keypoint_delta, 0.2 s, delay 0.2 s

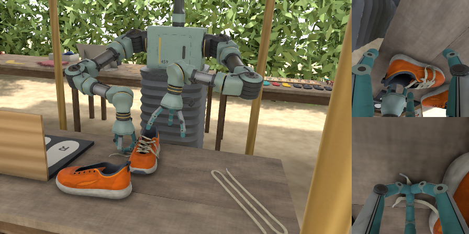R -199 541 1113, 0 100 -1, 79 0 -61, 0, tips 0 -6 135, 7 4 135, -6 3 135. L -17 425 1118, -15 99 -6, 79 8 -61, 142, tips 0 82 146, 71 -41 147, -71 -42 146. Base. Camera 535, 1 32 95, 100 -5 0

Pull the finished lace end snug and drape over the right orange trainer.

R495491501501499500501499500t500507495i491495493m509495493 L500500500t500500500i501500500m500500500 B500500500
